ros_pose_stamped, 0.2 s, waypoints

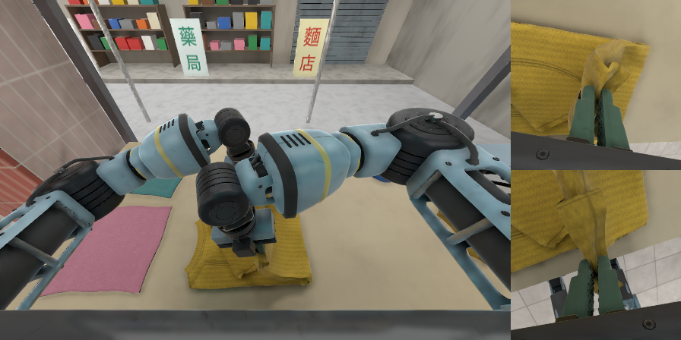R 305 -5 988, -1 -26 -97, 0 -97 26, 7. L 487 -2 986, -1 -26 -96, 0 -97 26, 5. Base. Head 0 45. Camera 154 1 1390, 71 0 -71, 0 -100 0
right_pose: {position: {x: 0.3051, y: -0.0046, z: 0.9877}, orientation: {x: 0.991, y: -0.001, z: -0.005, w: 0.132}}
right_gripper: {position: 0.0067}
left_pose: {position: {x: 0.4869, y: -0.0016, z: 0.9860}, orientation: {x: 0.991, y: 0.000, z: -0.005, w: 0.132}}
left_gripper: {position: 0.0052}
base: {forward: 0.0000, left: 0.0000, turn_left: 0.000}
head: {pan: 0.001, tilt: 0.785}

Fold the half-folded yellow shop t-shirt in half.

right_pose: {position: {x: 0.3050, y: -0.0050, z: 0.9877}, orientation: {x: 0.991, y: -0.002, z: -0.005, w: 0.132}}
right_gripper: {position: 0.0043}
left_pose: {position: {x: 0.4869, y: -0.0019, z: 0.9860}, orientation: {x: 0.991, y: 0.000, z: -0.005, w: 0.133}}
left_gripper: {position: 0.0000}
base: {forward: -0.0011, left: 0.0234, turn_left: -0.001}
